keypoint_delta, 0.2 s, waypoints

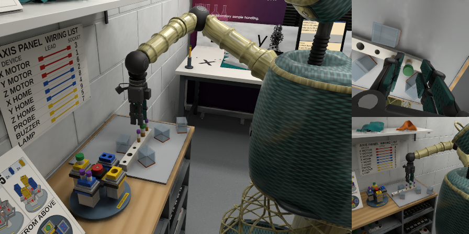R -132 535 969, 0 100 0, 20 0 98, 36. Camera 653, 2 48 88, 100 -3 0

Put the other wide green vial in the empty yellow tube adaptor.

R500510500500500500500500500
